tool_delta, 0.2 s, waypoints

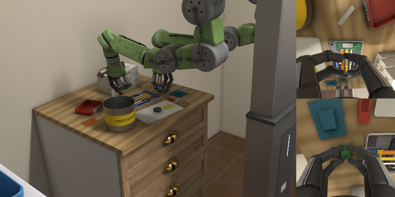R 31 715 1677, -1 100 0, -75 0 -66, 7, tips 19 -12 145, 18 11 146, -18 13 146, -18 -13 146. L -163 657 1528, 11 99 9, -64 0 77, 0, tips 0 0 147, 18 -11 108, -18 -11 108, -18 11 108. Base. Camera 1628, -2 41 91, 100 6 0

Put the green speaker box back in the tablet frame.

R500500493500500500493t500507498i500490496m500490496r500511496 L500500500t500500500i500499501m500500500r500500500 B500500500
